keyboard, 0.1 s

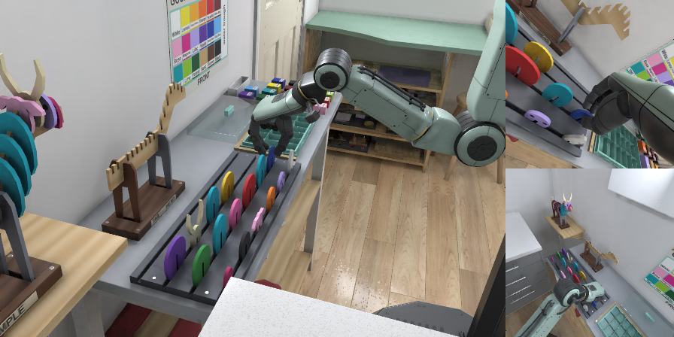R 60 525 1016, 3 98 21, -94 -5 35, 15, tips 20 39 148, 31 73 150, 9 74 150, -13 48 79. Base. Camera 580, 2 50 87, 100 -3 0

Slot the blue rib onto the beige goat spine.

> x4 thumb 0 2 0 index 0 -4 0 middle 0 -5 -1
